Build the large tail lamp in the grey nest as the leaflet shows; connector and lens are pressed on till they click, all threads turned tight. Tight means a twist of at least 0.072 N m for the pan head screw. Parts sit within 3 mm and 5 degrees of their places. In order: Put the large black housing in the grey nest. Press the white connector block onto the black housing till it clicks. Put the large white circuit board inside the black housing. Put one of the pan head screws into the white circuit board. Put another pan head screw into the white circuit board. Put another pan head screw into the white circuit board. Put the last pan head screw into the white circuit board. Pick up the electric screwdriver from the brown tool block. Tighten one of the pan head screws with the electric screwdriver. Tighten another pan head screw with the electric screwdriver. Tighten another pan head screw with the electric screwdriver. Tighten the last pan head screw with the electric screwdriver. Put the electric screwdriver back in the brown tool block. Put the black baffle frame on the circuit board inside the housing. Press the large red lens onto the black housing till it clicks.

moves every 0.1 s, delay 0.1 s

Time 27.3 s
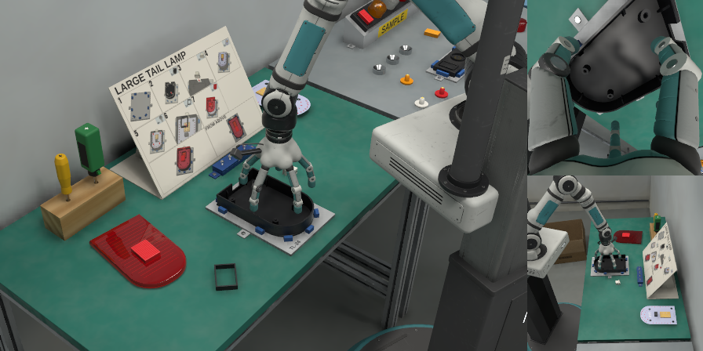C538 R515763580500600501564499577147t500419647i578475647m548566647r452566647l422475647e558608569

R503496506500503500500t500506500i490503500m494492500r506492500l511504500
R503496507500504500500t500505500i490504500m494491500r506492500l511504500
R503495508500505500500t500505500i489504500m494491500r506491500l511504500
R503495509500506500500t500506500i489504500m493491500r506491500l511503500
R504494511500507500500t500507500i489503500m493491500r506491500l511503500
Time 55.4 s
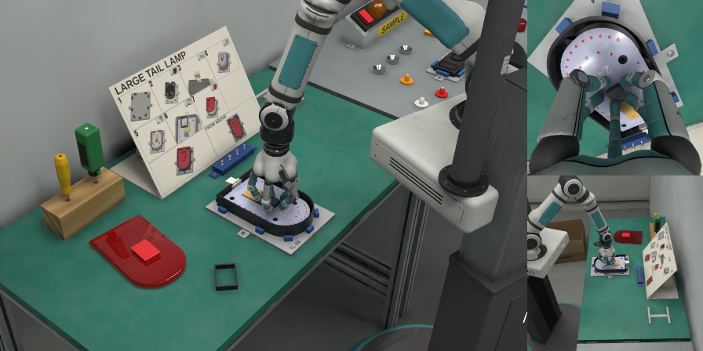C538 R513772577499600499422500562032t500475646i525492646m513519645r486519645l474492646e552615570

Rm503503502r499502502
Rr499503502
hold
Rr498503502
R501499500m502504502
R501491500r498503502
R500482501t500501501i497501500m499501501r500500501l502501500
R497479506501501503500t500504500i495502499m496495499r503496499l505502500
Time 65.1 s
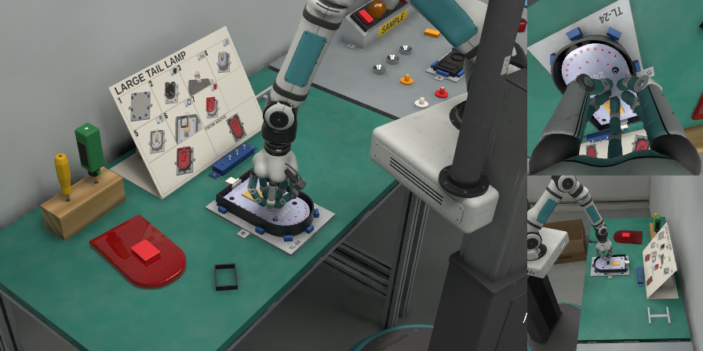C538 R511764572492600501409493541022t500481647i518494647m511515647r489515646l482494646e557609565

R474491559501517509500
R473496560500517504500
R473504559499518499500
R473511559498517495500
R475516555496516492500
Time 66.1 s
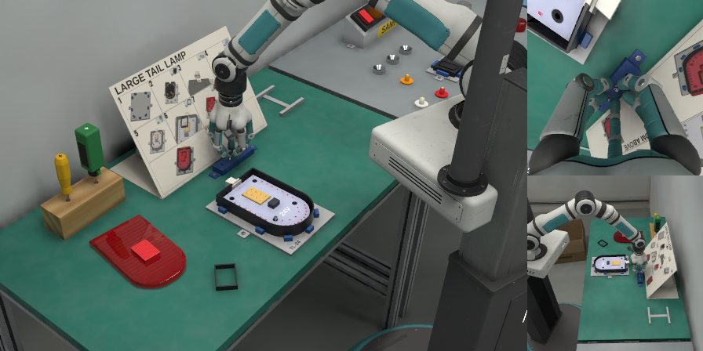C538 R485770626500600500444500583024t500480647i519494647m512516647r488516646l481494646e548634593

hold
hold
hold
R501499499500500500500
R501501499
R500506499
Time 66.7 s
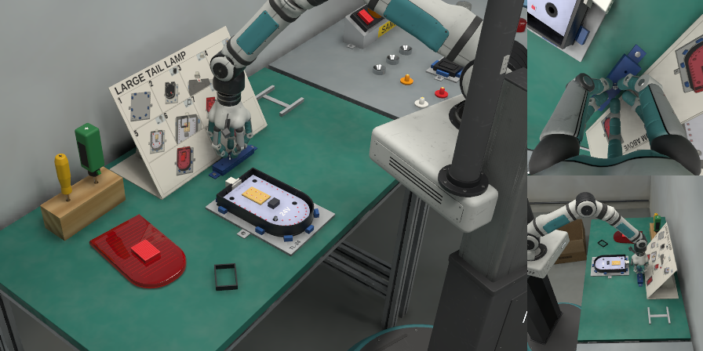C538 R485770626500600500444500583024t500480647i519494647m512516647r488516646l481494646e548634593

R500509500
R501509500
R502506500
R501502499
hold
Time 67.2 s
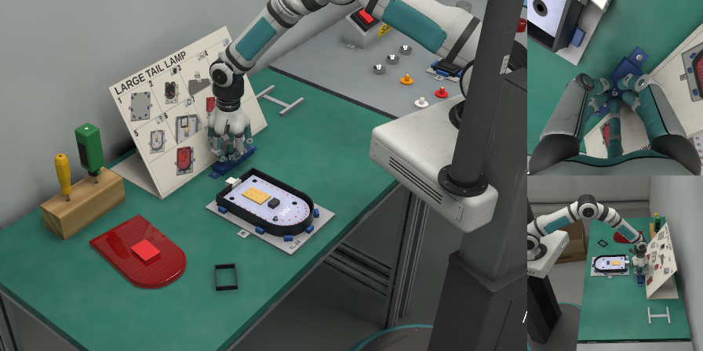C538 R485774626500600500444500583024t500480647i519494647m512516647r488516646l481494646e547637594

Rt500502500i498500500m499498500r501499500l501500500
Rt500505500i495501500m497496500r503496500l504501500
Rt500502500
Rt500500499i495502500m497496500r503496500l504502500
Ri495502500m497495500r503496500l504502500
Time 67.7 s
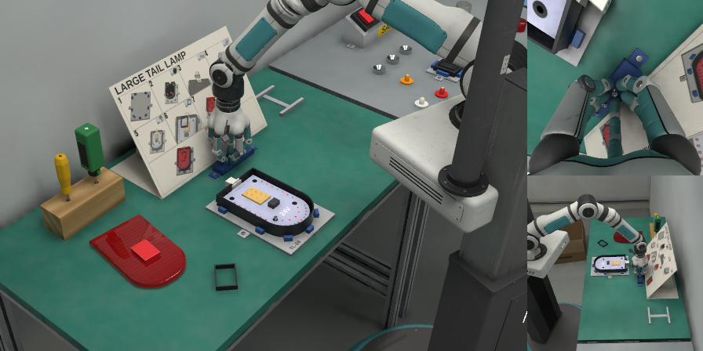C538 R485774626500600500444500583019t500482648i516495647m510514647r490514647l483494646e547637593

Rr503496500l504502500
Rt500501499i499501499m499499499r501499499l501500499
Rt500505499i495502497m497496497r503496497l505501497
Rt500507498i493503495m496494495r504494495l506502496
hold
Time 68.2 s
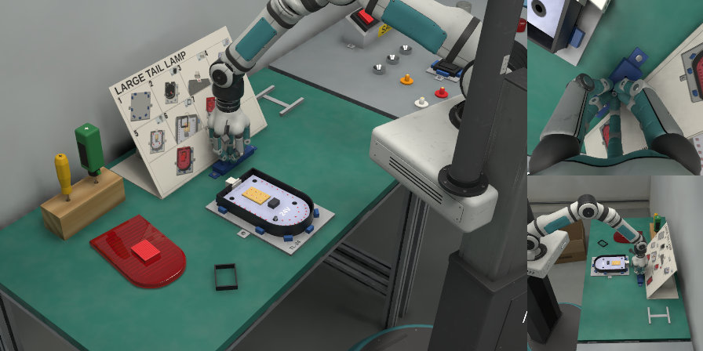C538 R485774626500600500444500583012t500482646i511496646m507510646r493510646l488496646e547637594

Rm497496497r503496497
hold
Rt500501499
Rl505501497
hold
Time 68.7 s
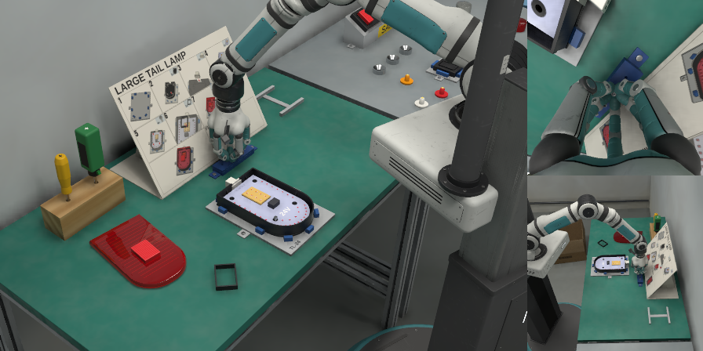C538 R485775626500600500444500583006t500487645i510497645m505507644r494508644l489496645e547637594

hold
R503490498
R505480494501500500500
R512472482502499500500
R520471470502497500500
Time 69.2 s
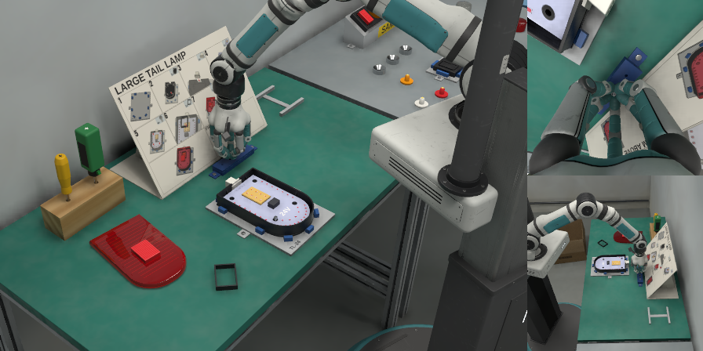C538 R485771625500600501444500583006t500486645i510497645m505507644r494508644l489496645e548634592

R526481459503496501500
R529494453504496500500m499497498
R526506458504496500500
R520513469502497500500
R512514483501498500500m499497499
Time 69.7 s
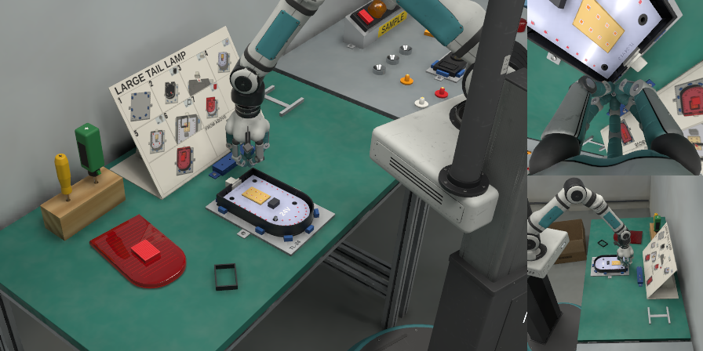C538 R498764604499600507439494579005t500486645i510497645m505507644r494507644l489496645e553618580

R506511493m498497498
R503506497
Rl504501498
hold
hold
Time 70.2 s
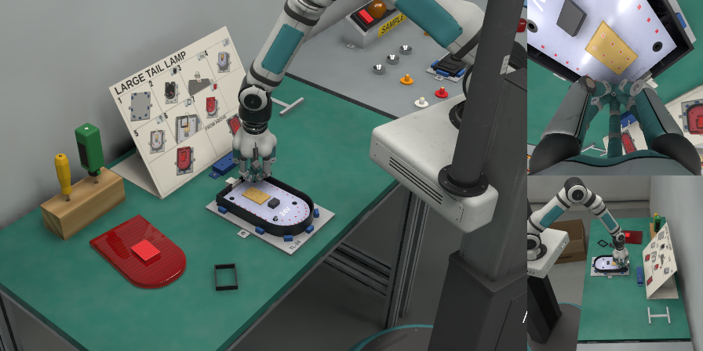C538 R501769600499600508437493578005t500486645i510497645m505507644r494507644l489497645e551619578

R501500501
R502502501l505500498
R502502500
R502502499
R501501499
